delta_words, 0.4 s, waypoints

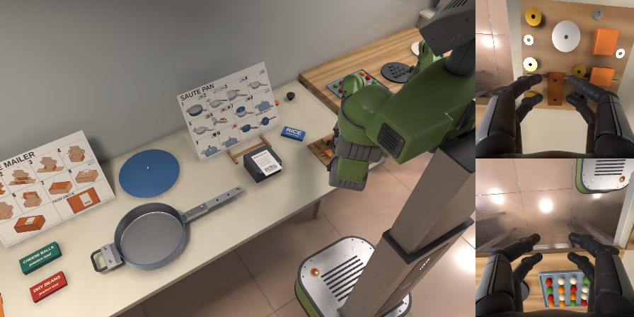R 720 1082 1225, 0 100 0, -88 0 -48, 43, tips 18 -30 146, 18 30 147, -18 30 147, -18 -30 147. L 430 1161 1085, 6 99 -10, -84 0 -54, 39, tips 18 28 147, 18 -28 147, -18 -28 147, -18 28 147. Base. Camera 2041, -3 77 64, 100 3 0

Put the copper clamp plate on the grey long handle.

R tipaway 0 open 1t500500500i500500500m500500500r500500500 L right 1 down 36 near 1 tipaway 0 open 1t500499500i500500500m500500500r500500500 B500500500
